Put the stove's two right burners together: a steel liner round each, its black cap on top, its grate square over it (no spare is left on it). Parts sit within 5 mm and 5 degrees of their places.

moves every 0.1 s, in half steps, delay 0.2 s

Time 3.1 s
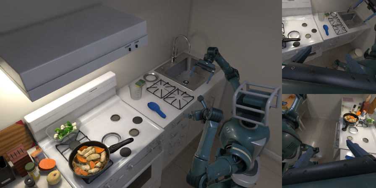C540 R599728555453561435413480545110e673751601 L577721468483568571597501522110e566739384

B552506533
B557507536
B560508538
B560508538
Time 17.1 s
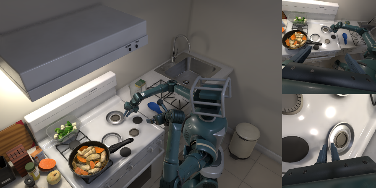C540 R468827568451587495413451491013e563779605 L524721463466568565589501546110e535739378

R487488395500472500500
R488494393500472500500
R489498396500472500500
R490502410500478500500
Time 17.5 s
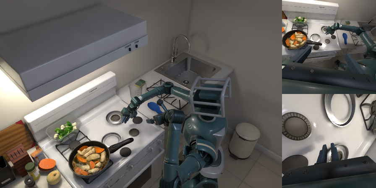C540 R466824545454588486416452474013e554778598 L524721463466568565589501546110e535739378

R493504423500482500500
R494504447500488500500
R497504469499494502500
R498502486499496502500
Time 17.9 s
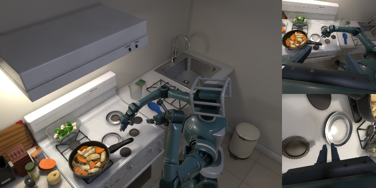C540 R464824526457588479421452461013e546778587 L524721463466568565589501546110e535739378

R499502492
hold
hold
hold
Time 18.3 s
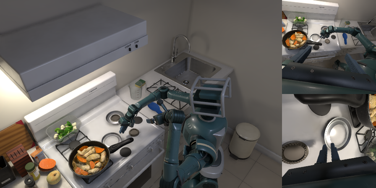C540 R464825523457587478423451459013e545779585 L524721463466568565589501546110e535739378

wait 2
R500520497
R500540497
R495544496
R489538494
